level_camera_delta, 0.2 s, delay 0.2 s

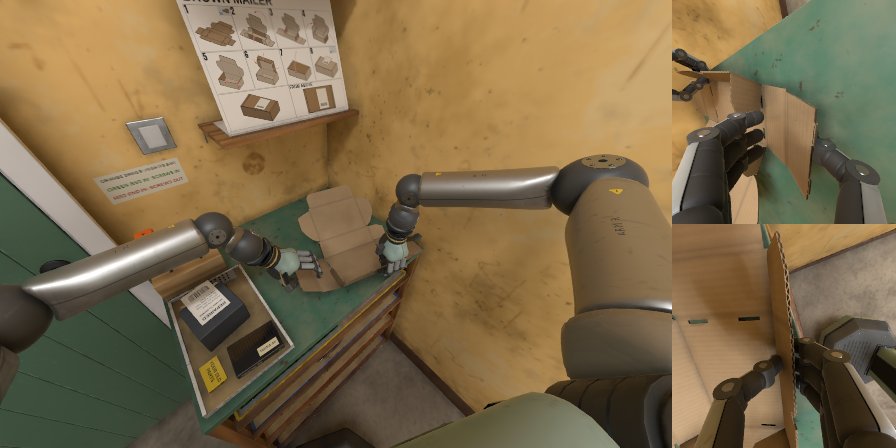R 165 592 466, -4 100 8, 44 8 -89, 0, tips 0 -9 144, 23 7 146, 0 6 146, -23 6 146. L -87 563 410, 51 82 25, -77 57 -28, 47, tips 0 33 145, 23 -31 146, 0 -31 146, -23 -31 147. Base. Head -16 41. Camera 1468, 0 66 75, 100 0 0

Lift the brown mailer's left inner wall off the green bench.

R501502500500500500501t500518490i500489495m500490495r500490496 L535452518t500500500i500500500m500500500r500500500
